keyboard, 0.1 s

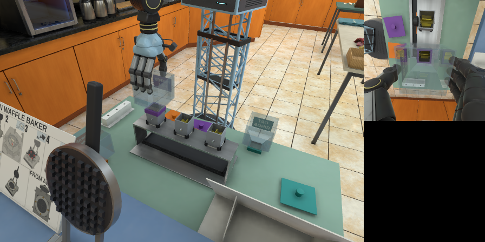R -104 379 760, 2 100 0, -47 1 -88, 115, tips 0 -70 177, 30 68 179, 0 68 178, -30 68 178. Camera 732, 1 61 79, 100 -2 0

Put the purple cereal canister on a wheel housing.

> x1 thumb 0 -16 -1 index 0 9 -1 middle 0 9 -1 ring 0 10 -1
